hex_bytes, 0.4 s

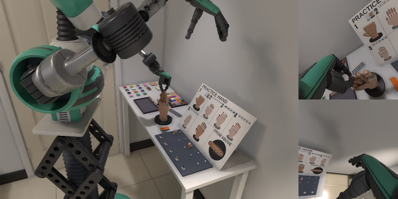R 196 161 777, 0 100 0, 100 0 -5, 96, tips 15 -12 123, 21 106 124, 4 106 125, -13 107 122, -28 104 102. L 98 573 1214, -3 100 0, -88 -3 -48, 2, tips 15 -34 124, 16 -57 126, 6 -45 63, -10 -42 56, -22 -42 51. Base. Camera 792, 1 47 88, 100 -1 0

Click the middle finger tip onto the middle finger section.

800800800800800800000800800800800800800800800800800800800800800800800800800800800800FFF7E38BE83D7DE737847800800800800800800800800800800800800
